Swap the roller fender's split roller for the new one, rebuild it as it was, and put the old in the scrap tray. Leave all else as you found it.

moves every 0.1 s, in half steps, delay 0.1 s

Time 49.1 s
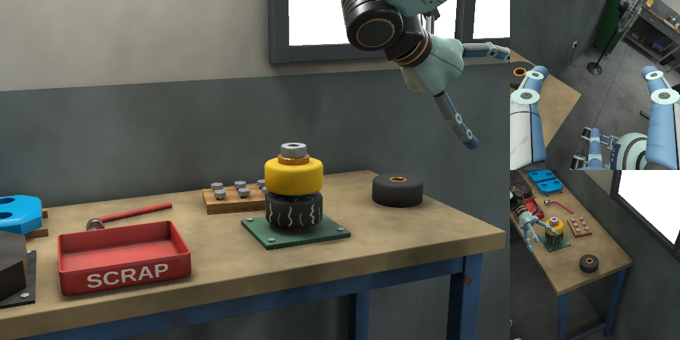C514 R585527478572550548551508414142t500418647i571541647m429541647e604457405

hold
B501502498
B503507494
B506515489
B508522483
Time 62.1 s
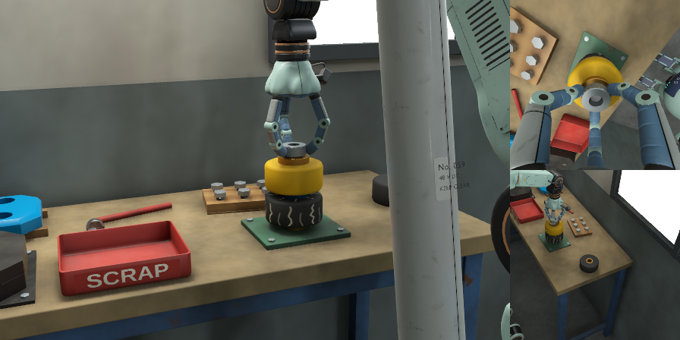C514 R517551500500600500527500404042t500472646i526514647m475514646e559467427

Rt500491500i505504500
Rt500495500i503502500
hold
R500500500500524500500
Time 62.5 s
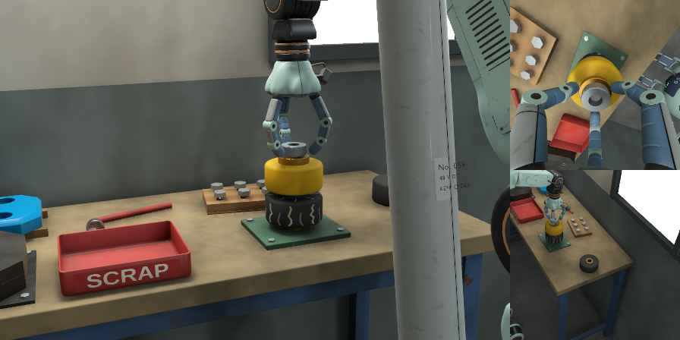C514 R517551500500600500527500404055t500464646i531517647m470518646e559467427

R500500500500568500500
R500500500500596500500
R500500500500606498500
R500500500500608498500
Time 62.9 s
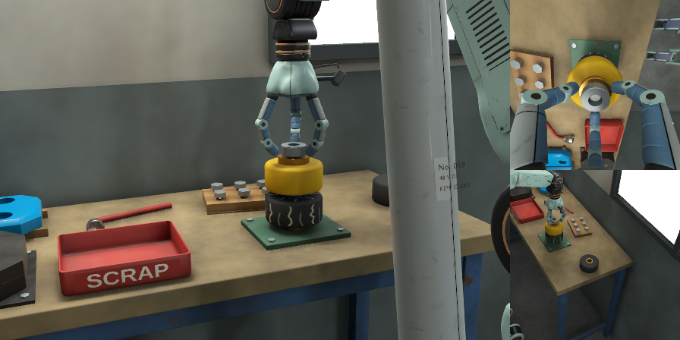C514 R517551500500600500475500403055t500464646i531517647m469518646e559467427

R500500500500608500500
R500500500500608500500
R500500500500606498500
R500500500500608498500
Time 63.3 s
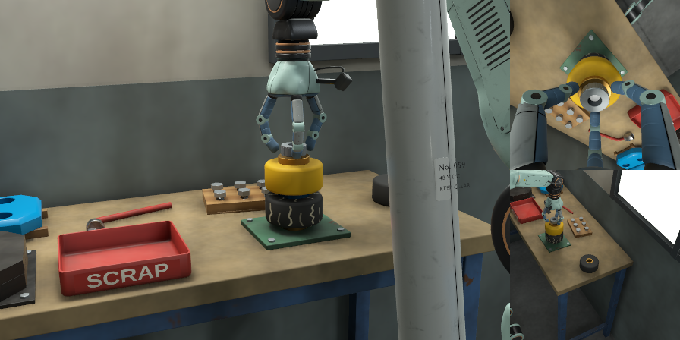C514 R517551500500600500412500452055t500464646i531517647m469518646e559467427

R500500500500608498500
R500500500500608500500
R500500500500606500500
R500500500500606500500
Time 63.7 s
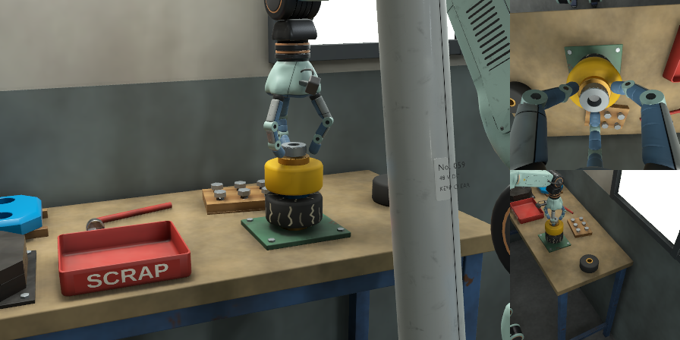C514 R517551500500600500405500530055t500464646i531517647m469518646e559467427

R500500500500608498500
R500500500498608498500
R500500500500610500500
R500500500500606500500
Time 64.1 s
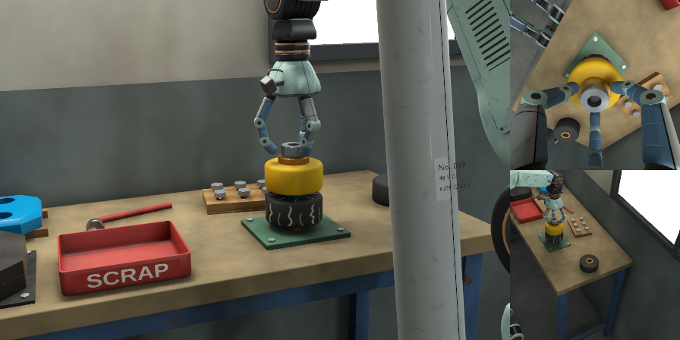C514 R517551500500600500457500590055t500464646i531517647m469518646e559467427

R500500500500608500500
R500500500500608498500
R500500500500608498500
R500500500500606500500
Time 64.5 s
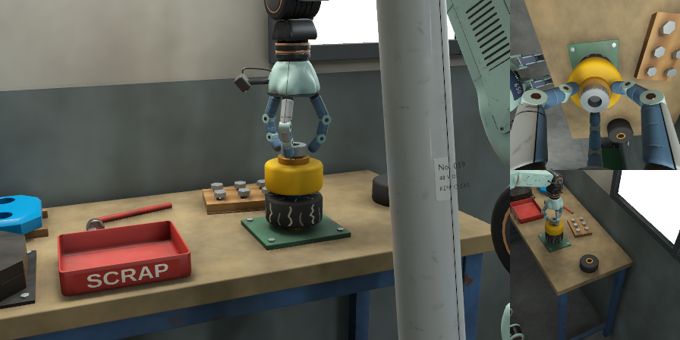C514 R517551500500600500536500593055t500464646i531517647m469518646e559467427

R500500500500608500500
R500500500500606498500
R500500500500606498500
R500500500500608500500
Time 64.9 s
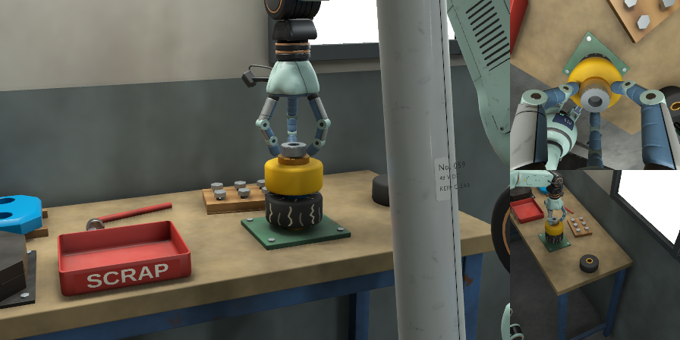C514 R517551500500600500592500539055t500464646i531517647m469518646e559467427

R500500500500608500500
R500500500500606498500t500511500i489495500m510494500
R500500500500608498500
R500500500500584500500t500502500i498499500m501499500
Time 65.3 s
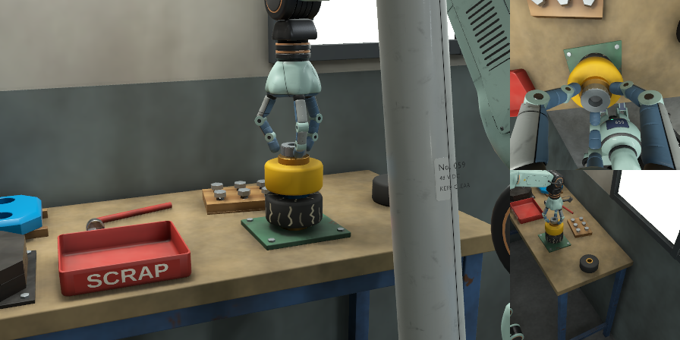C514 R517551500500600500591500459044t500470646i526515647m474515646e559467427

R500500500500540500500t500506497i490494495m509494496
Rt500517493i477488488m522487489
Rt500526488i467482480m532482481
Rt500524489
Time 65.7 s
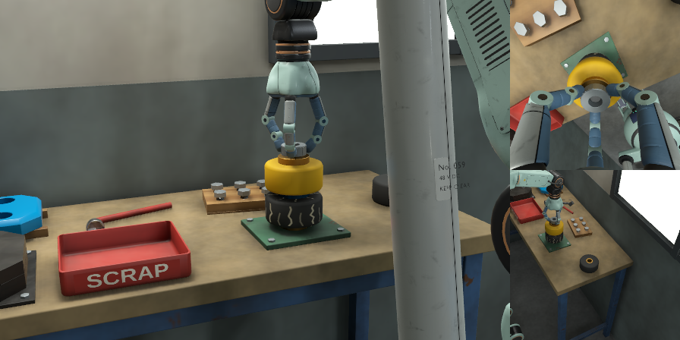C514 R517551500500600500576500435038t500474645i524513646m477514646e559467427

R500498500500486500500
R500498500500460500500
R500498500500432500500
R500498500500412500500
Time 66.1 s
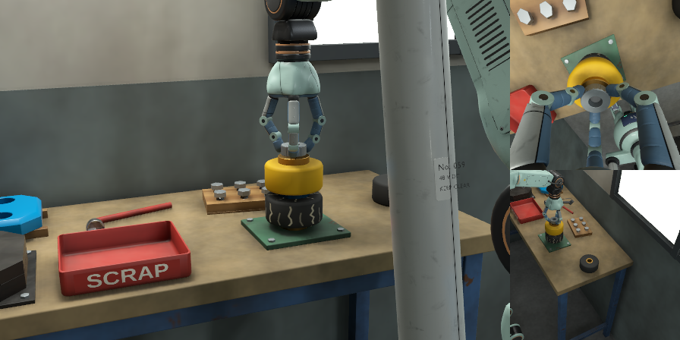C514 R517551500500600500588500453037t500475645i524513646m477513646e559467427

R500498500500402502500
R500498500500398502500
R500498500500396502500
R500498500500396500500
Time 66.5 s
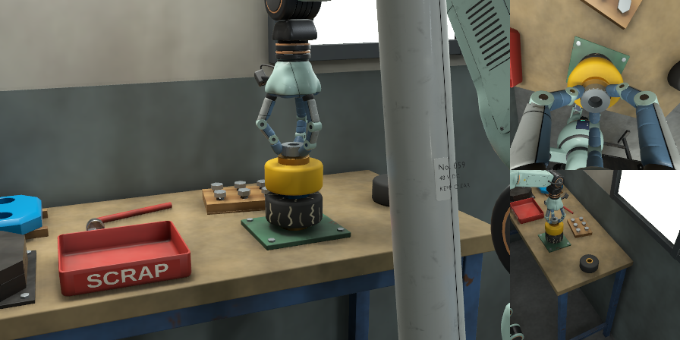C514 R517551500500600500597500525037t500474645i523513646m476513646e559467427

R500498500500398500500
R500498500500398502500
R500498500500398502500
R500498500500398502500i470483482m532485481
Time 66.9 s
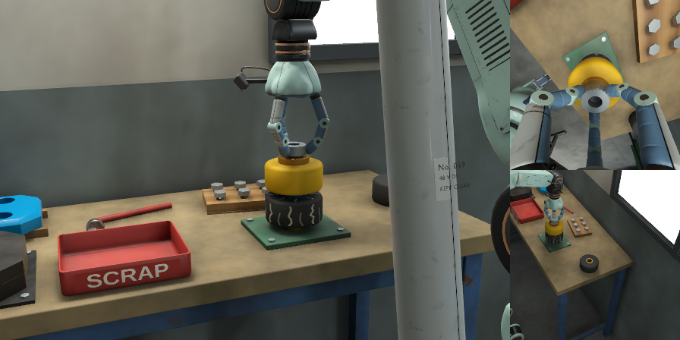C514 R517551500500600500551500586037t500474646i523513646m476512646e559467427

R500498502500398502500
R500498502500396502500
R498498502500398502500
R498498502500398502500
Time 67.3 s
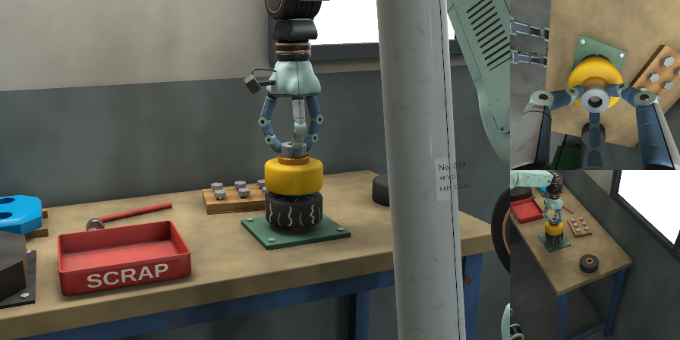C514 R517551500500600500477500597037t500474646i523513646m476513646e559467427

R498498502500396502500
R498498502500396500500
R498498502500398500500
R498498500500396502500
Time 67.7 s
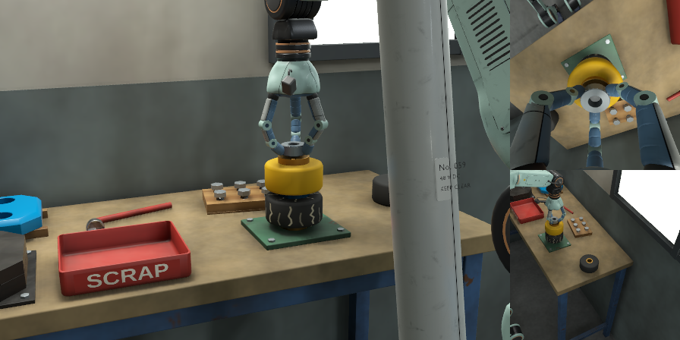C514 R517551500501600500415500553037t500474646i524512646m477513645e559467427

R498498500500398502500
R498498500500396502500
R498498500500398502500
R498498500500398502500
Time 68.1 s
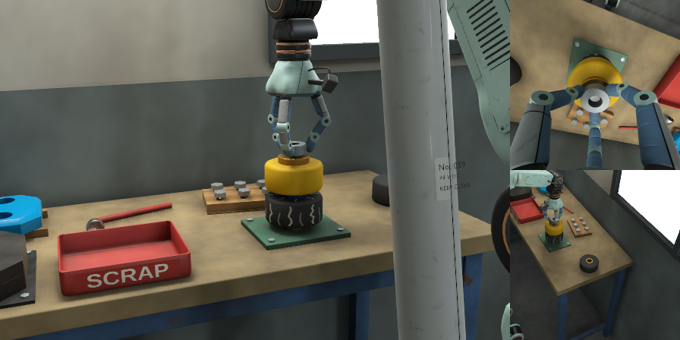C514 R517551500500600500402500478037t500474646i524512646m477513645e559467427

R498498500500396500500
R498498500500396500500
R498498500500396502500
R498498500500396502500
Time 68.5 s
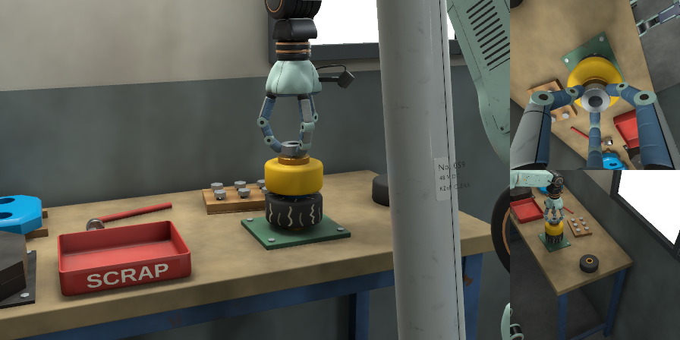C514 R517551500500600500446500416037t500474645i524512646m477513645e559467427

R498498498500398500500
R498498498500398500500
R498498498500420500500
R500498500500462500500i468484481m531485482
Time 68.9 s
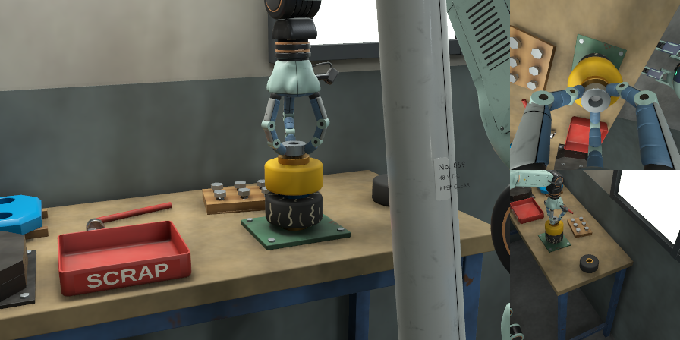C514 R517551500500600500518500402037t500474645i524512646m477513645e559467427

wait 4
R500498498
hold
R500496498
hold
hold
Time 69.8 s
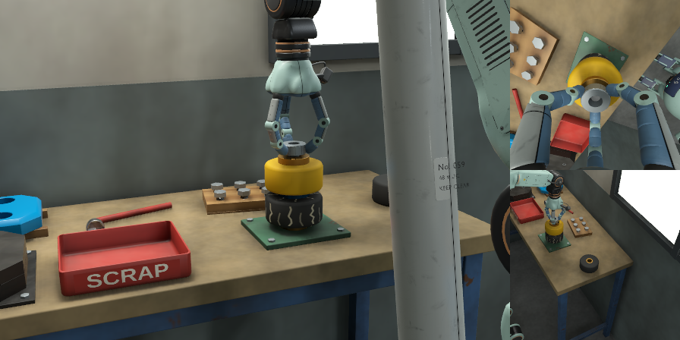C514 R517551500500600500527500404037t500474645i524513646m477514646e559467427

Rt500512495i483491492m517492492
Rt500501500i499500500m501500500
Rt500498500i502501500m498501500
Rt500496500i503502500m497502500
Rt500494500i505503500m495503500
Rt500493500i505504500m495503500
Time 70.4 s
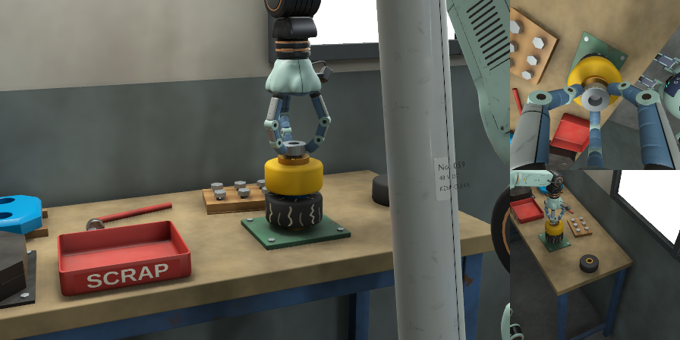C514 R517550500500600500527500404044t500470646i527514646m474515646e559467427

Rt500495500i503503500
hold
R500502500500524500500
R500502500500568500500m499500501
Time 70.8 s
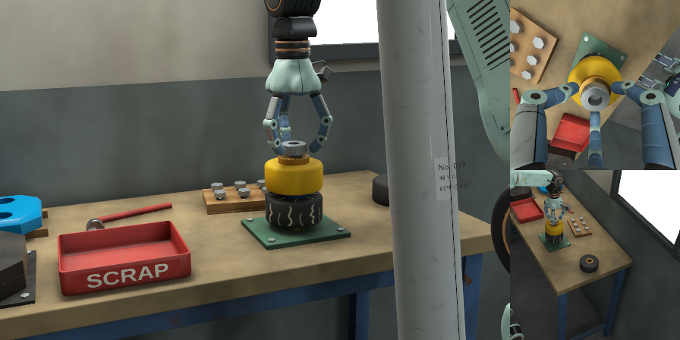C514 R517550500500600500525500403055t500464646i531518647m470518646e559467427

R500500500500598500500t500500501
R500498500500606500500
R500500500498606500500
R500500500498606498500
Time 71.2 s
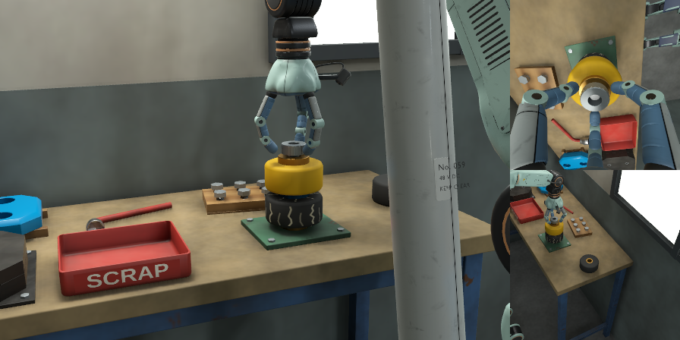C514 R517550500500600500455500411055t500464647i531518647m469518647e560467427

R500500500500606498500
R500500500500606498500
R500500500500606500500
R500500500500608500500
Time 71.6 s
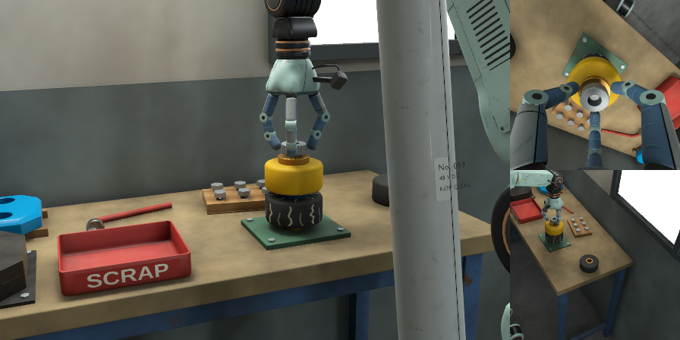C514 R517550500500600500404500471055t500464647i531518647m469518647e559467427

R500500500500608498500
R500500500500608498500
R500500500500606500500
R500500500500606500500
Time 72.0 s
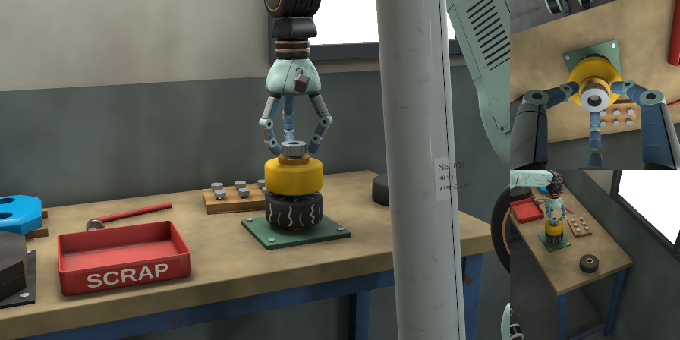C514 R517550500500600500413500549055t500464647i531518647m469518647e559467427

R500500500500608500500
R500500500500610500500
R500500500498608498500
R500500500498606498500
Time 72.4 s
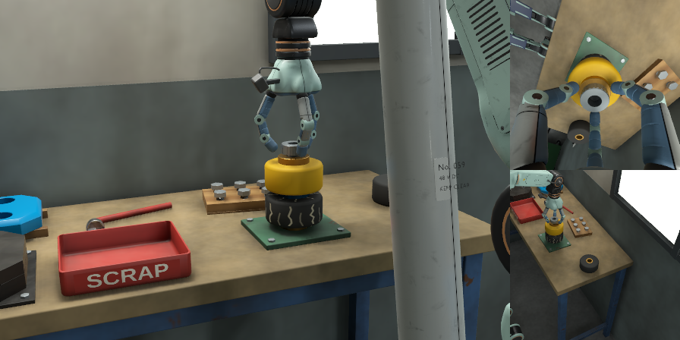C514 R517550500500600500476500597055t500464647i531518647m469518647e560467427

R500500500500606500500
R500500500502608500500
R500500500500608498500
R500500500500606498500
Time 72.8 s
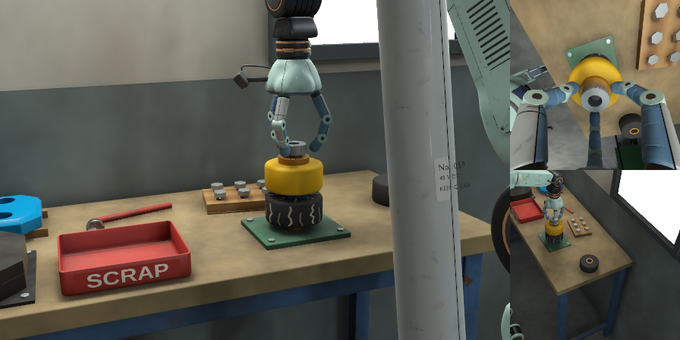C514 R517550500500600500553500585055t500464647i531518647m469518647e560467427

R500500500500610500500
R500500500500608500500
R500500500500608498500
R500500500500606498500
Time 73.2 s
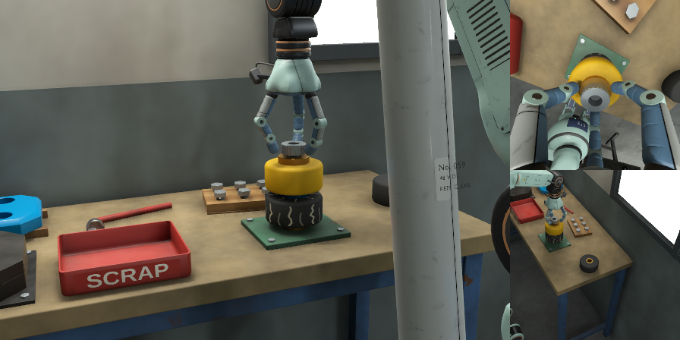C514 R517550500500600500598500519055t500464647i531518647m469518647e560467427

R500500500500608500500t500512500i490494500m511494500
R500500500500608500500
R500500500500582498500t500504499i496498499m505497499
R500500500500540498500t500511495i485492494m514491493
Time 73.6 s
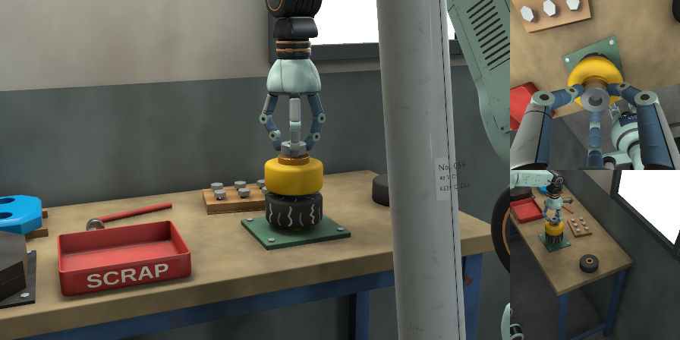C514 R517550500500600500582500443040t500473648i525514647m476514648e560467427

Rt500521490i474486486m525485485
Rt500526487i468483480m531481480
Ri468483480m531482480
R500498500500486500500
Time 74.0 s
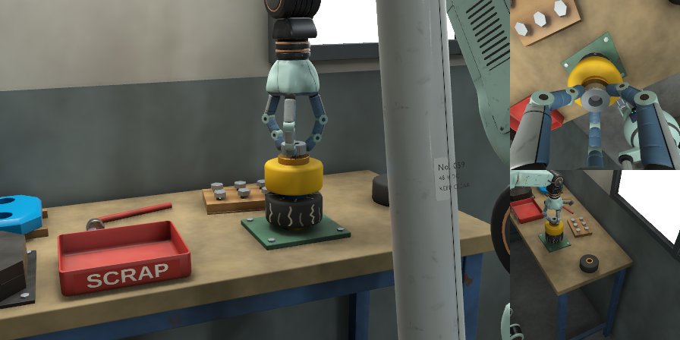C514 R517551500500600500576500436037t500474646i524513646m477513646e559467427

R500498500500460502500
R500498498500432502500
R500498498500412500500
R500498500500402500500
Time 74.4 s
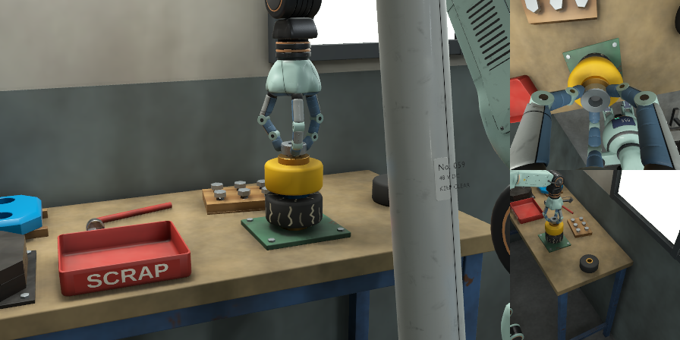C514 R517551500500600500595500468037t500474646i523513646m477513646e559467427

R500498500500396502500
R500498500500396502500
R500498500500398502500
R500498500500398502500
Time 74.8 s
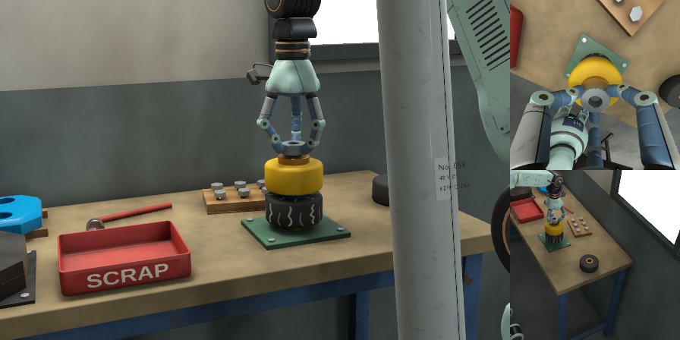C514 R517550500500600500591500542037t500474646i523514646m476512646e559467427

R500498500500396502500
R500498500500396502500i470482481m533484480
R500496500500396500500
R500498500500396500500
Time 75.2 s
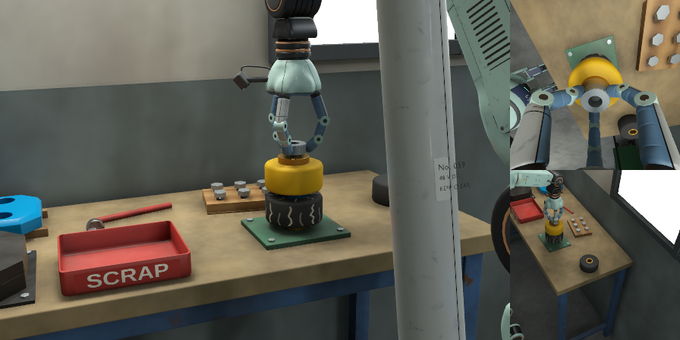C514 R517550500500600500535500594037t500474646i523513646m476513646e560467427

R500498500500396502500
R500498502500398502500
R498498502500398502500
R498498500500396502500
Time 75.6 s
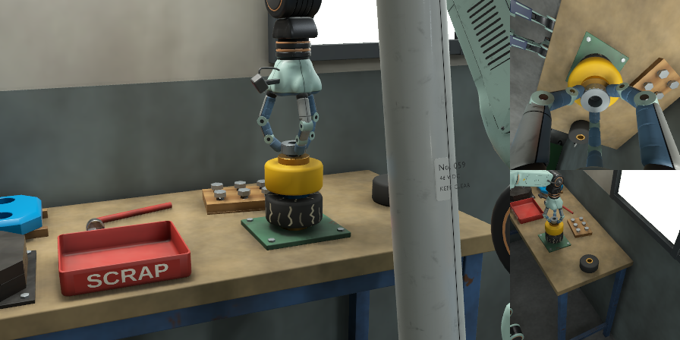C514 R517550500500600500459500591037t500474646i523513646m477513646e560467427

R498498500500396500500
R498498500500396500500
R498498500498398500500
R498498500498396502500
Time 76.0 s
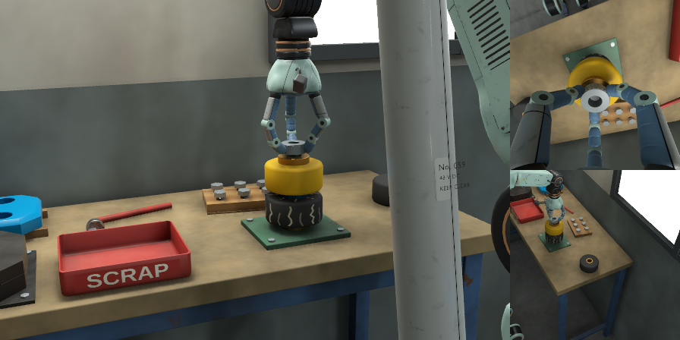C514 R517550500500600501407500536037t500474646i523513646m477513646e560467427

R498498500500396502500
R498498500500398502500
R498498500500398500500
R498498500500396500500
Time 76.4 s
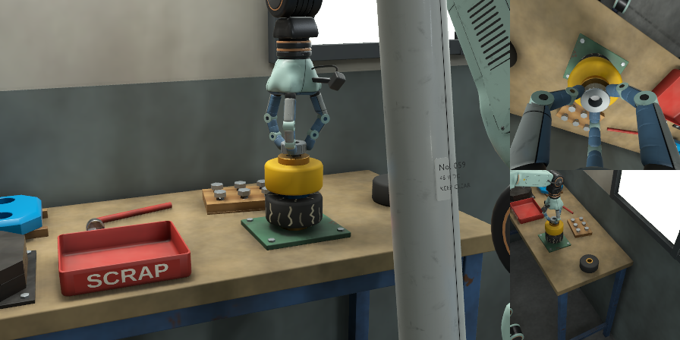C514 R517550500500600500408500460037t500474646i523513646m477513646e560467427

R498498498500396500500
R498498498500396502500
R498498498500398502500
R498498498500396500500
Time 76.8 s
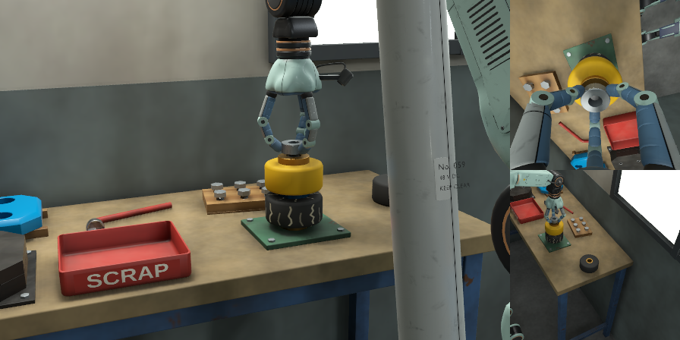C514 R517550500499600500463500407037t500474646i524513646m477513646e560467427

R498498498500398500500
R498498498500420500500
R500498498500460500500
hold
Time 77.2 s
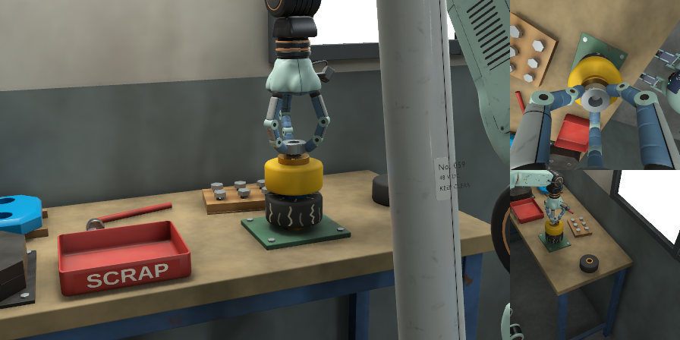C514 R517550500500600500526500403037t500474646i524513646m477513646e560467427

hold
Rt500519492i475487487m525487487
Rt500507498i491495497m509495497
Rt500499500i501500500m499500500
Rt500497500i502501500m498502500
Rt500496500i504502500m496503500
Rt500493500i505504500m494504500
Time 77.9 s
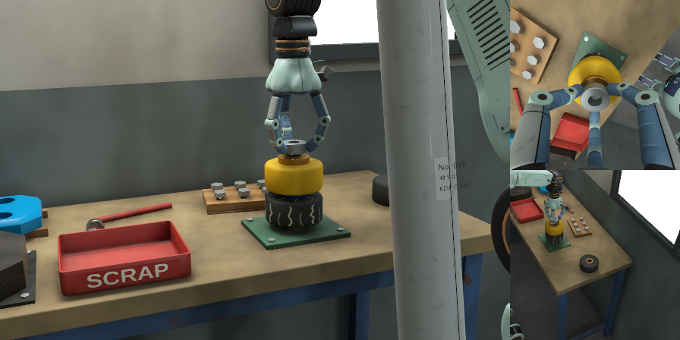C514 R517550500500600500527500404042t500471646i526514646m475514646e560467427

hold
hold
R500500502500508500500
R500500500500544500500
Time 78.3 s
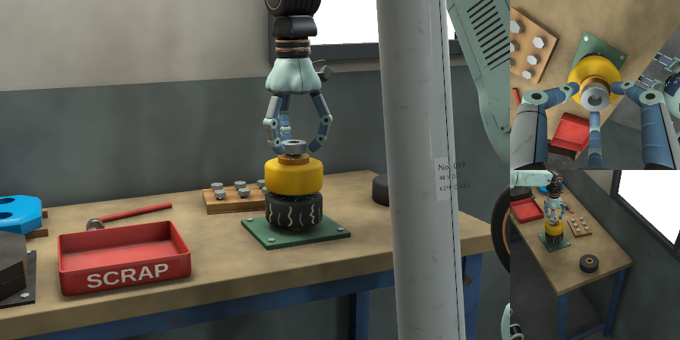C514 R517550500500600500527500404054t500465646i530517646m470517646e560467427

R500500500500584500500
R500500500500604500500
R500500500500606498500
R500500500498608498500
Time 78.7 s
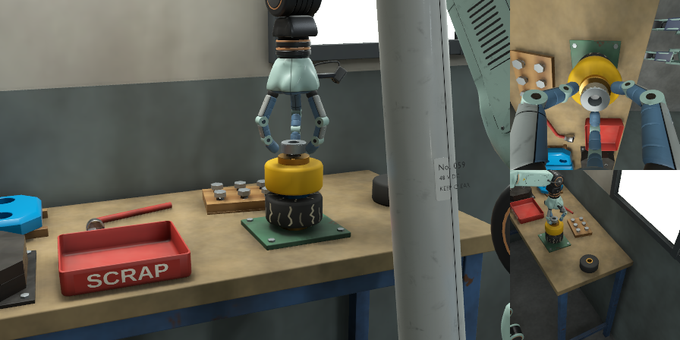C514 R517550500500600500475500403055t500464646i531518646m469518647e560467427

R500500500498608500500
R500500500500608500500
R500500500500608498500
R500500500500610498500
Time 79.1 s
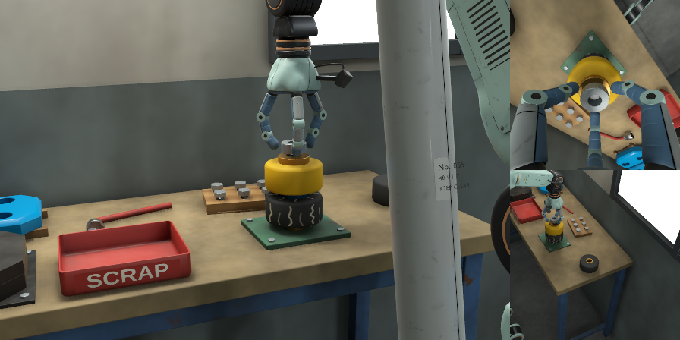C514 R517550500500600500413500451055t500464646i531518646m469518647e560467427

R500500500500606498500
R500500500500608500500
R500500500500606500500
R500500500500608498500
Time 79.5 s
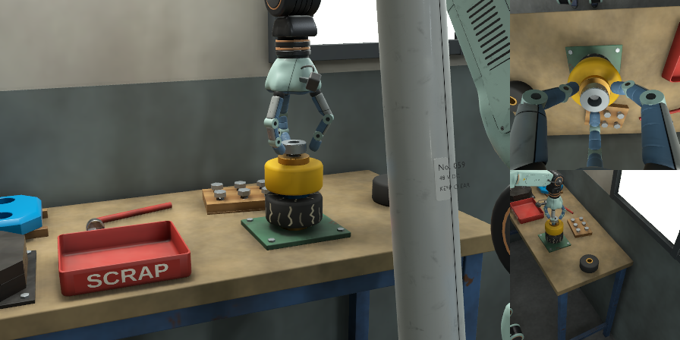C514 R517550500500600500405500531055t500464646i531518646m469518647e560467427

R500500500500608498500
R500500500500608500500
R500500500500606500500
R500500500500608500500
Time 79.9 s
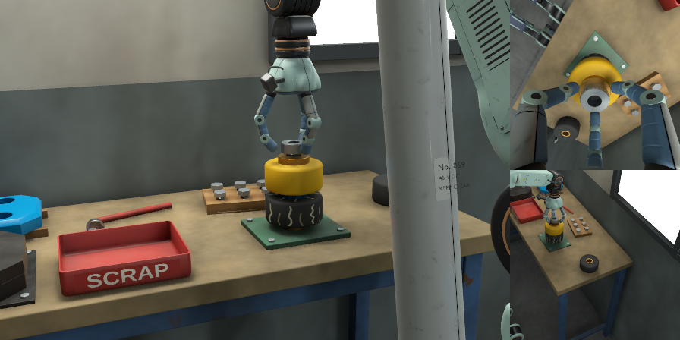C514 R517550500500600500457500590055t500464646i531518646m469518647e560467427

R500500500500608500500
R500500500500606500500
R500500500500606498500
R500500500500608498500
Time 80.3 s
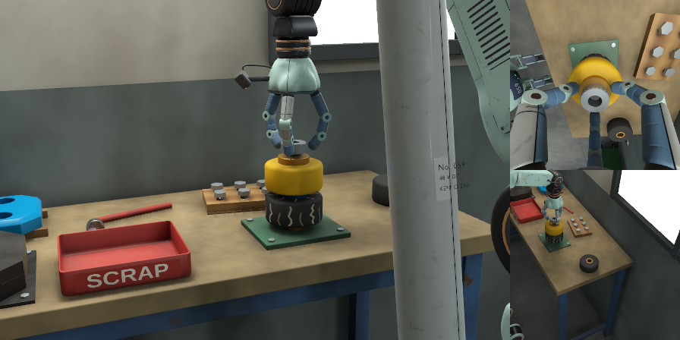C514 R517550500500600500536500593055t500464646i531518646m469518647e560467427

R500500500500608500500
R500500500500608500500
R500500500500608500500
R500500500500606498500
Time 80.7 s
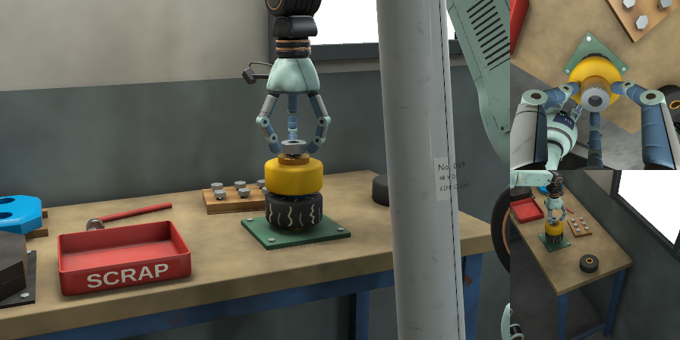C514 R517550500500600500593500538055t500464646i531518646m469518647e560467427

R500500500500606498500t500505500i495497500m505497500
R498500500500608500500t500511500i490494500m510494500
R500500500500602500500t500508500i493496500m507496500
R500500500500564500500t500506498i491495497m509495497
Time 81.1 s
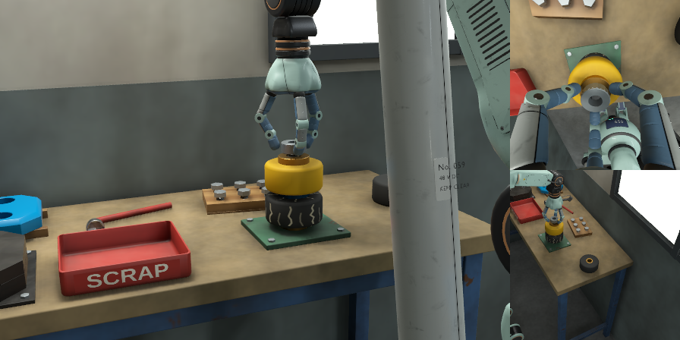C514 R517550500500600500591500460045t500470646i527515647m473515647e560467427

Rt500513494i480490490m519489490
R500500500500504500500t500522489i470484482m529483482
R500498500t500523489i468484481m530482481
hold
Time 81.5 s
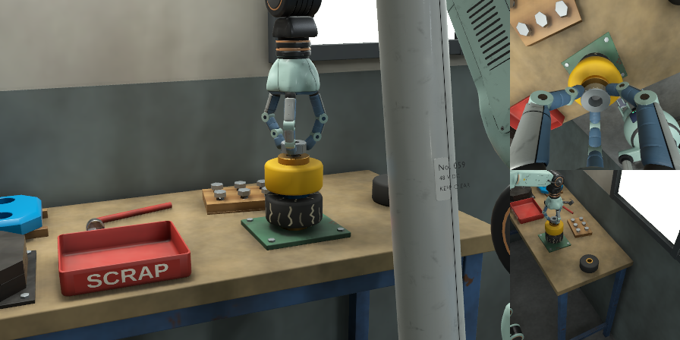C514 R517550500500600500576500435037t500474645i524512646m477513646e560467427

R500496500500494500500
R500496500500472500500
R500498498500446500500
R500496498500422500500
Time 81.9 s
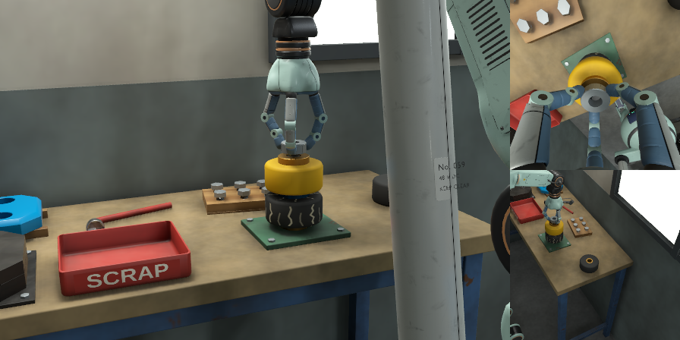C514 R517550500500600500582500442037t500474645i523513646m476512646e560467427

R500496498500406500500
R500496500500398502500m531485481
R500496500500396502500
R500496500500398502500
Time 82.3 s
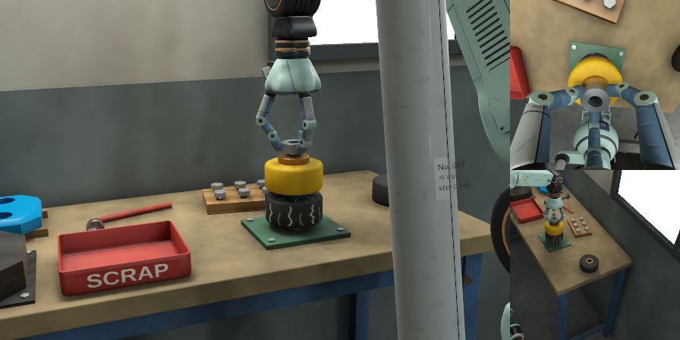C514 R517550500500600500600500506037t500474645i523513646m476512646e559467427

R500496500500396500500
R500496500500396500500
R500496500500396502500
R500496500500398502500
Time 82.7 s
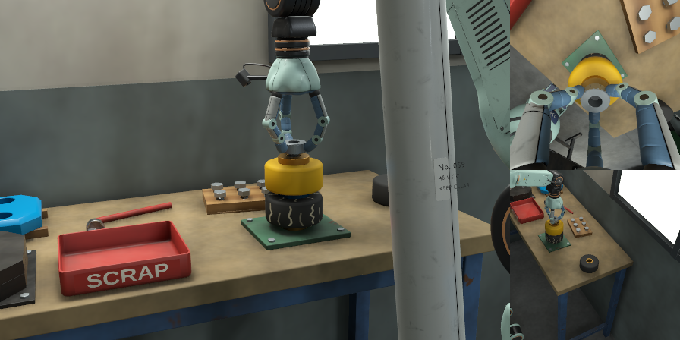C514 R517550500500600500567500574037t500474645i523513646m476512646e559467427

R500496500500398502500
R500496500500398502500
R500496500500398500500
R500496500500398500500
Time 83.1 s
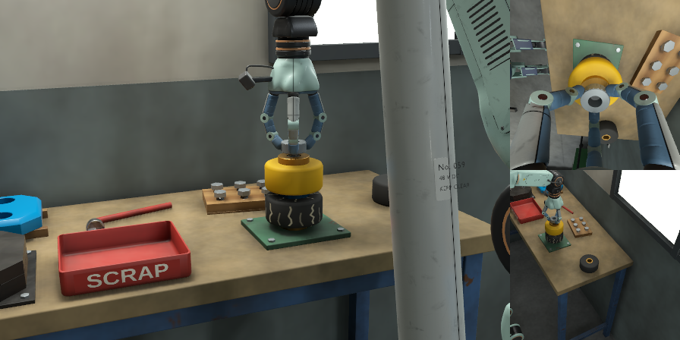C514 R517550500500600500496500600037t500474645i523513646m476512645e560467427

R500496502500396502500
R500496502500398502500m532486481
R498496500500396500500
R498498500500398500500
